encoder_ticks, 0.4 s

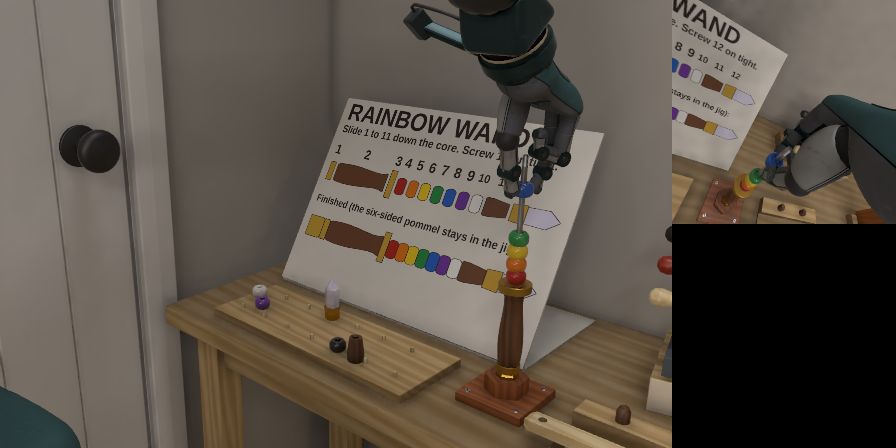R joints 28 25 101 17 15, 606 -268 248, 10 12 -99, 77 -64 0, 7, tips 16 31 124, 16 61 126, 7 44 66. Torso joints 632. Camera -128 -325 434, 90 32 -31, 33 -94 0
2371,2332,3192,2237,2214,7,16,31,124,16,61,126,7,44,66,632

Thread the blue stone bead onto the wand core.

2371,2369,3211,2180,2215,0,17,38,122,17,55,124,6,44,67,632
